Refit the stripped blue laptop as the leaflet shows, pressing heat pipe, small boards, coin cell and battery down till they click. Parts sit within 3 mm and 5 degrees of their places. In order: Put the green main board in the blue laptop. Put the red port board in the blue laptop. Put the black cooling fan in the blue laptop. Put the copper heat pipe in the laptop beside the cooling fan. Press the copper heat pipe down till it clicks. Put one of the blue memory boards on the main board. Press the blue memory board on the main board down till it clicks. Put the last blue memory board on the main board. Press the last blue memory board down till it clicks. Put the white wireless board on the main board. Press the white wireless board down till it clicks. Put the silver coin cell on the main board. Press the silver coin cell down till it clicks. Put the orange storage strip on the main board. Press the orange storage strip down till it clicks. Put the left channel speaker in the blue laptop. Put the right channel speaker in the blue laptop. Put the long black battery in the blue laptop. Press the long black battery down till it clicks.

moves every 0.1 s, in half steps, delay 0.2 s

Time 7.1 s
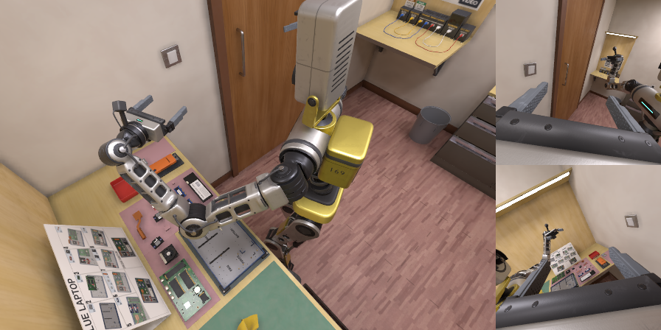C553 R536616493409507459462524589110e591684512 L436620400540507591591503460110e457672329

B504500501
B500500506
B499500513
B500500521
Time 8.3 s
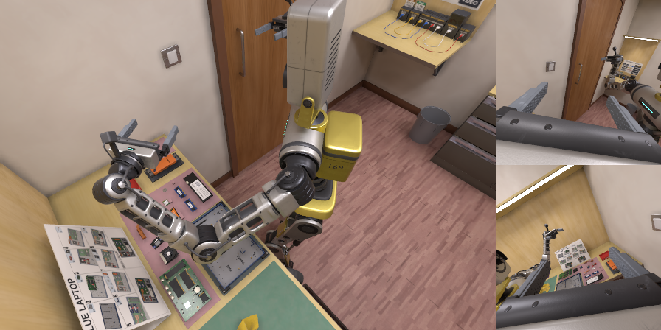C553 R510615487420507440443524578110e560684518 L434620374518507598598503481110e466672312

B500500573
B500500576
B500500579
B500500581
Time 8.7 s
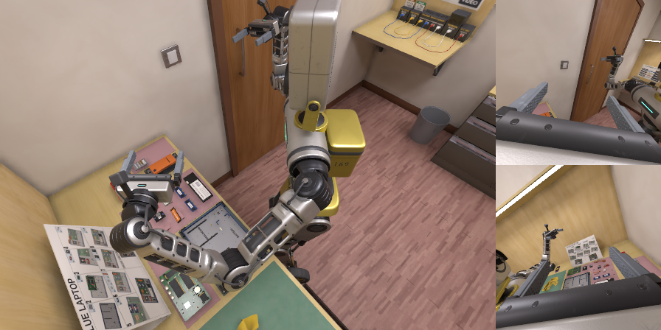C553 R492615475435507424427524564110e534684517 L442619348497507600600503503110e486672295

B500500582
R500500500 B500500582
B500500582
B500500582
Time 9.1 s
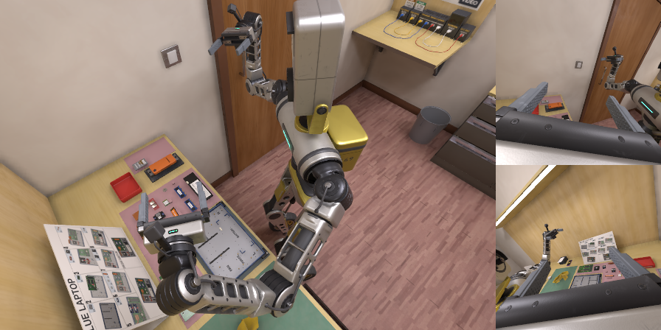C553 R474615457456507410414524544110e505684508 L457620321472507596596503528110e513672281

B500500580
B500500577
R500500500 B500500574
B500500571
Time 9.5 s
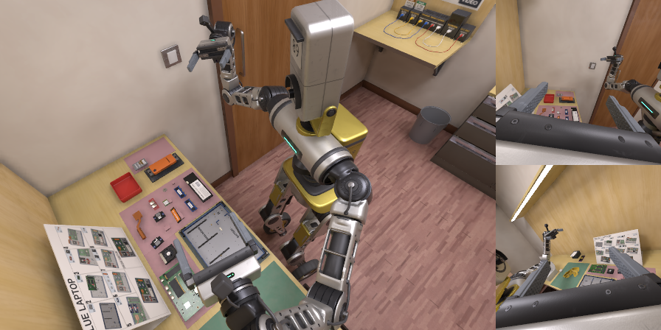C553 R461615435480507402405524521110e478684492 L478620299449507586586503551110e543672274

B500500567
B500500562
B500500556
B500500550
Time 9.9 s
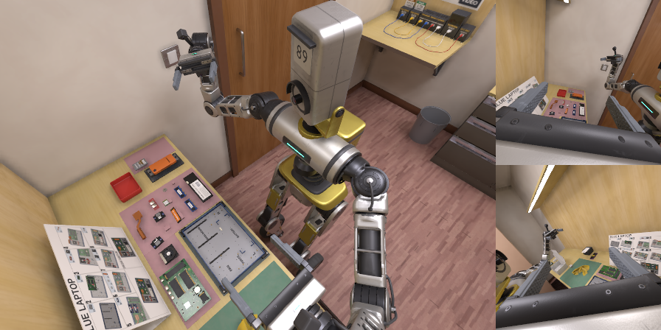C553 R455615414501507400403524501110e459684472 L500620285432507573573503568110e569672274

R500500502 L498500500 B500500544
B500500538
B500500531
B500500523
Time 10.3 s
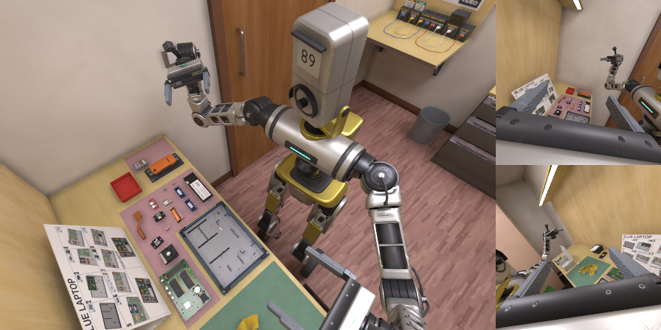C553 R453616399516507401404524486110e448684456 L517620278422507562563503578110e588672277

B500500516
R498500502 L498500502 B500500508
hold
R500500502 L498500500
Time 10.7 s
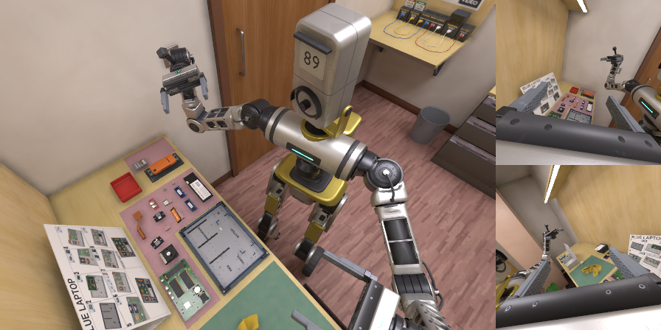C553 R453615392522507403405524480110e444684448 L525620276418507557557503582110e597672280

hold
hold
hold
hold
R502498496498498500500
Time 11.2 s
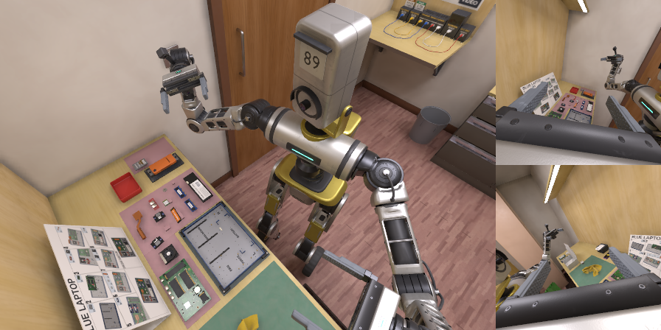C553 R453615392522507403405524480110e444684448 L524620276418507557557503582110e597672280

R505494491496496500500
R510490485494492503500
R514486480492488503500
R517484474488486503500e500500498
R519480470486484504500
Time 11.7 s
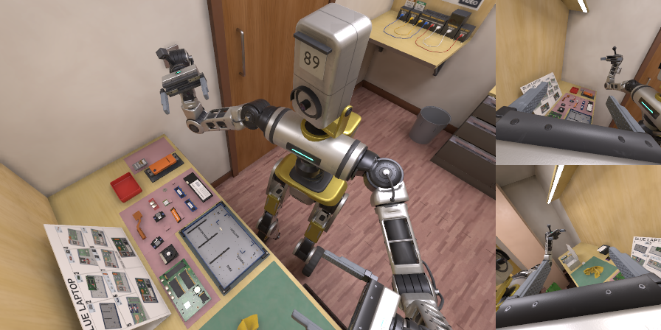C553 R454614390525505403405523477110e443684447 L524620276418507557557503582110e597672280

R522476465484482502500e498500496
R524472463480480500500e497502494
R526472459478480498500e497502492
R523470457475482495500e497504490
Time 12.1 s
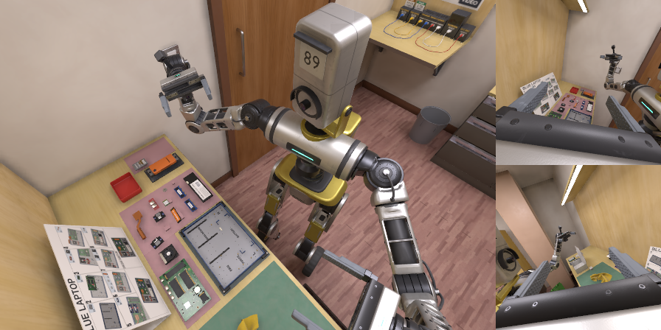C553 R458610384537496407409518463110e443683446 L524620276418507557557503582110e597672280

R521468455473482491500e497504490
R517470454471484489500e497502488
R511472451472488485500e497504488
R504474447473492479500e499504488
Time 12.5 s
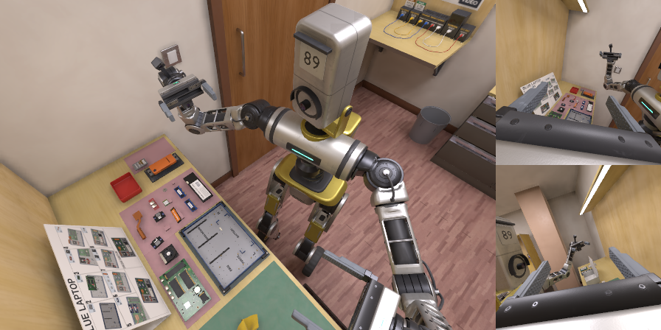C553 R464603374549478416416512447110e442683444 L524620276418507557557503582110e597672280

R496480442475498475500e499504488
R485490437479504472500e499504488
R476502432483508470500e497504488
R468516425488514467500e497502490
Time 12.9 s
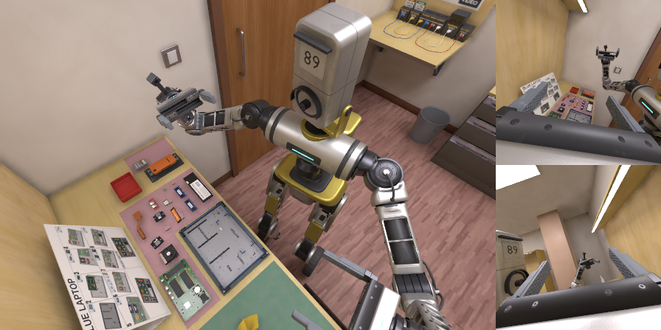C553 R465598362549455426421512440110e441683442 L524619276418507557557503582110e597672280

R461532420496522466500e499502490
R458552416504528467500e499502490
R456574416513532468500e499502492
R456594416523534469500e497500492
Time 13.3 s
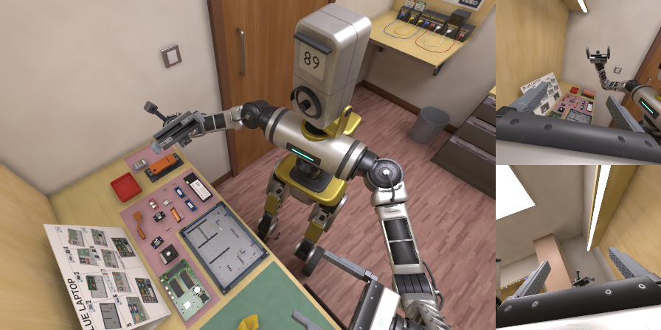C553 R458601346529439427420526447110e441684439 L524619276418507557557503582110e597672280

R459606424529534471500e497498490
R462618432536536476500e495496489
R469632441542536479500e492494487
R477644454549532485500e494496487
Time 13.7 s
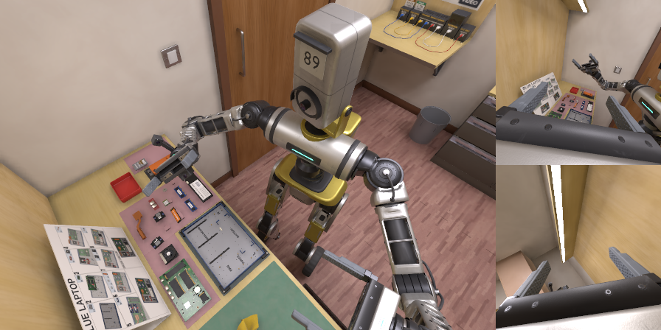C553 R449620328496447415419551473110e440685436 L524620276418507557557503582110e597672280

R485652470555530490500
R492658485560528493500
R500656500562524497500
R504652516563520501500e495494489
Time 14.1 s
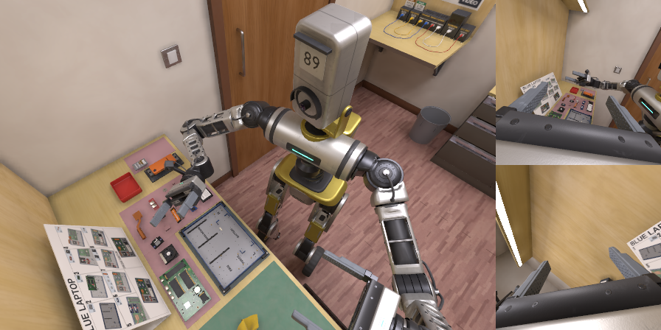C553 R444651317468482407423563514110e439685433 L524620276418507557557503582110e597672280

R508642531563516505500e493490491
R509630543561514507500e495494491
R512614549557510506500e497496488
R510594549551508506500e496494486
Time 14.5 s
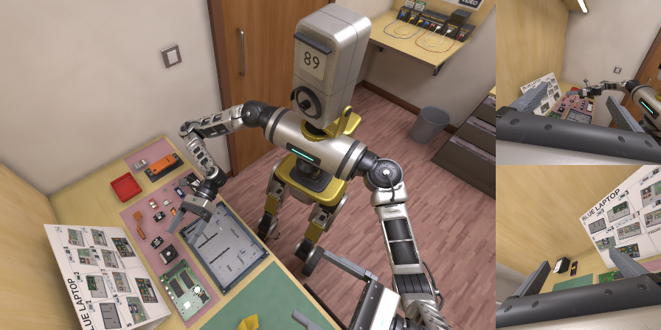C553 R445685320454524415428546552110e438684431 L524620276418507557557503582110e597672280

R503570544545508505500e494492483
R498544534536508502500e494490479
R495526527530508501500e492488479
R494516523524506501500e492486481
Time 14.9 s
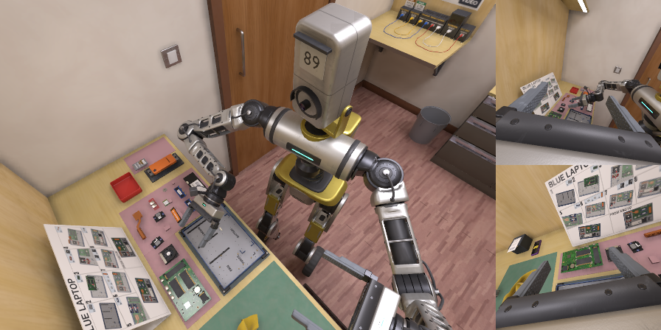C553 R447706331446552433431518570110e437683428 L524619276418507557557503582110e597672280

R496512519518506502500e494490485
R495506513514504500500e497492488
R497504508508502501500e497494492
hold
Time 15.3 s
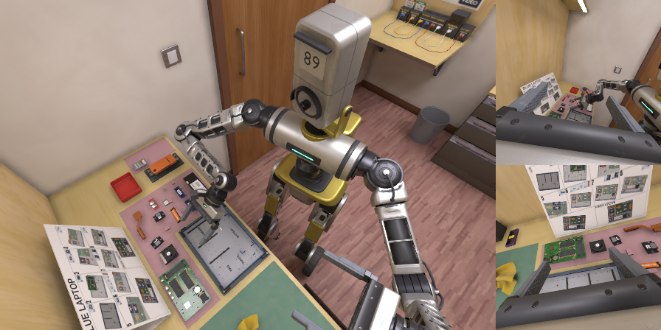C553 R445710336442562447434503575110e436680424 L524620276418507557557503582110e597672280

R500500500502500500500
hold
R500500500
hold
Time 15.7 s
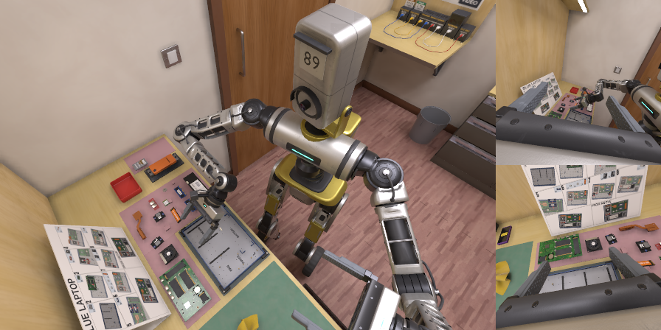C553 R445710337442564450435500576110e435679423 L524620276418507557557503582110e597672280

R497506492498500500471
R492514479
R486526461
R480538444500500502500
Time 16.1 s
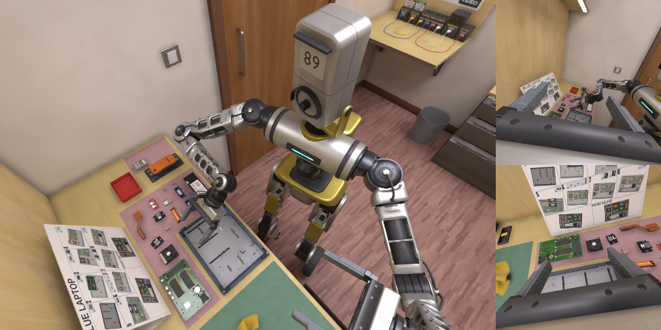C553 R445711336442564450435500576089e435680423 L524619276418507557557503582110e597672280

R474546432498502502500
R472548427
R471550425498500502500
R471550425
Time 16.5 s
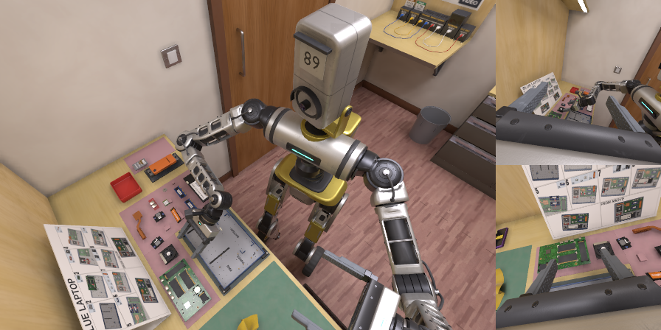C553 R440720323441563450436500577081e437684416 L524620276418507557557503582110e597672280

R472550427
R472548429496500500500
R479546442
R488544465498500502500
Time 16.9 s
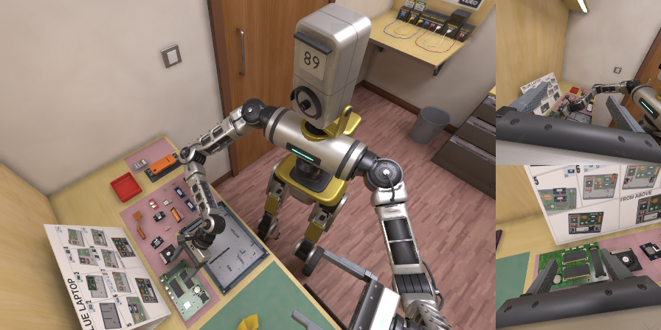C553 R433731307440562450436500577081e442688404 L524620276418507557557503582110e597672280

R494542483
R497538494
R500526500
R500512500
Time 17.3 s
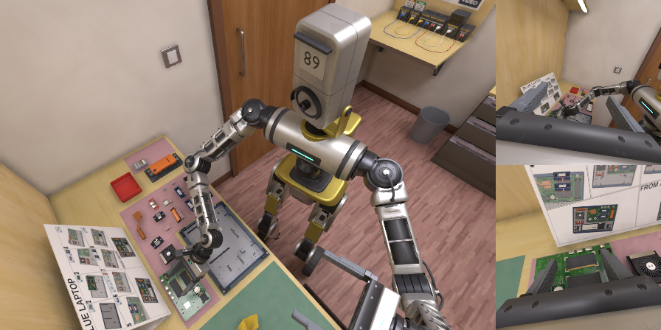C553 R430741300439561450436500577081e446692396 L524620276418507557557503582110e597672280

hold
hold
hold
R500508500500498498500
R500516500
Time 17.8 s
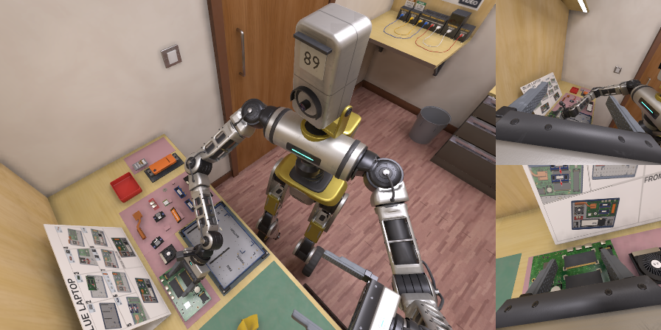C553 R430744300439561449436500577081e447693396 L524620276418507557557503582110e597672280

R500518502
R502516500
hold
hold
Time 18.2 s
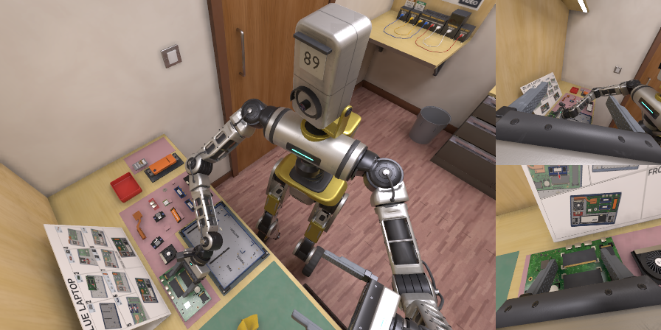C553 R430746300440562449435501576081e448694396 L524620276418507557557503582110e597672280

hold
R500500500500500500483
hold
hold
hold
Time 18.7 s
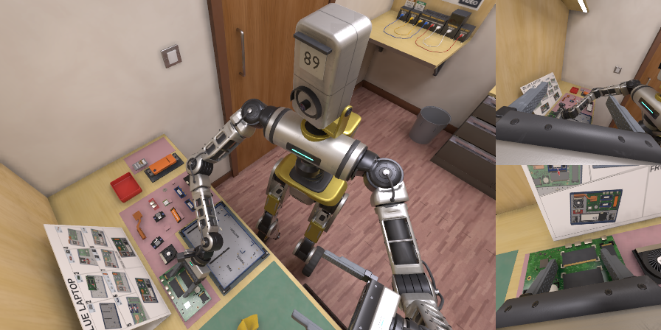C553 R431747300440562449435501576072e448694396 L524620276418507557557503582110e597672280

R500490500
R500470500
R506456513
R515454541
R525464566
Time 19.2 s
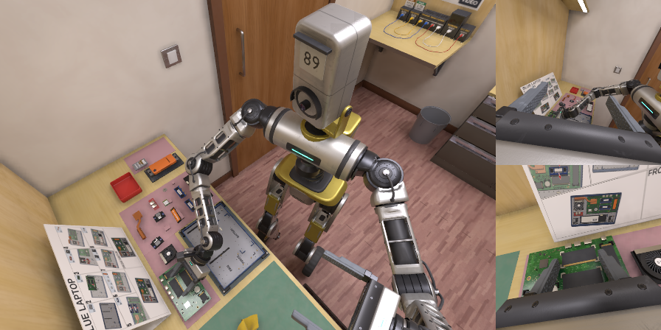C553 R431744300440562449435501576072e447693396 L524620276418507557557503582110e597672280

R531484583
R534498591
R537502595
R537502595
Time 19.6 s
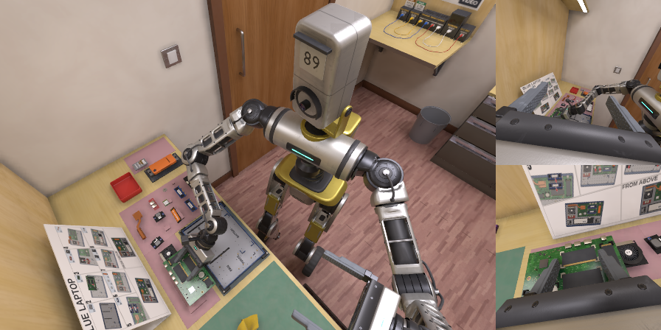C553 R436737313440562449435501576072e443691408 L524620276418507557558503582110e597672280

R537502595
R534504585
R528510571
R519520548
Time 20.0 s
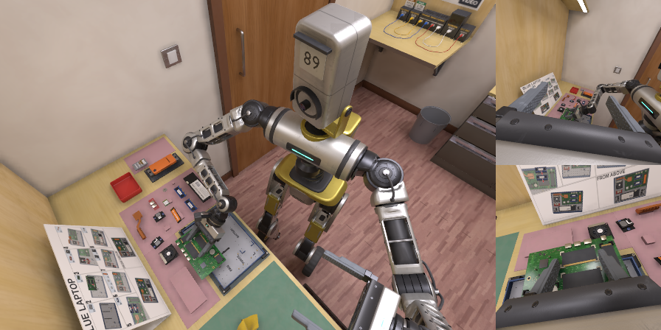C553 R444737334440562449435501576072e441690423 L524620276418507557558503582110e597672280

R508530521
R502528504
R500516500
R500506500
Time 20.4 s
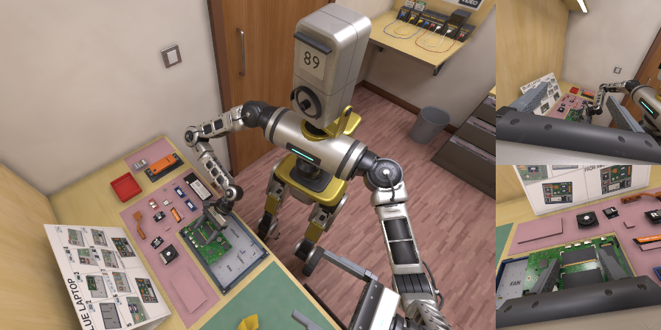C553 R448741344440562449435501576072e442690431 L524619276418507557557503582110e597672280

hold
hold
hold
R500502500500498500500
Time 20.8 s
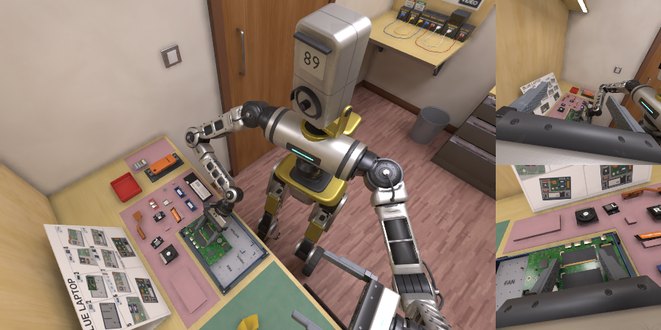C553 R448744344440562449435501576072e443691431 L524620276418507557557503582110e597672280

R500506502
R500508502
R500510500
R500510500
R500510500
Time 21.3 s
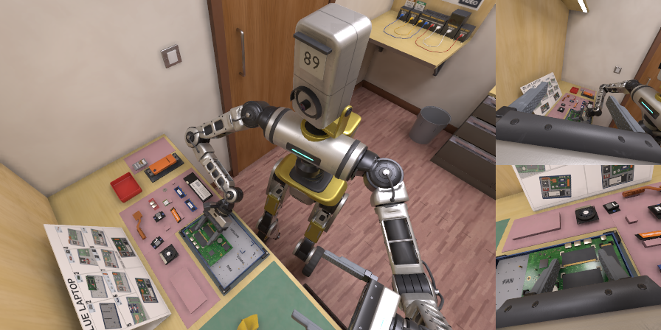C553 R448745345441562448435501576072e443691431 L524620276418507557557503582110e597672280

hold
hold
R500502502500500500510
R500502502500500500506
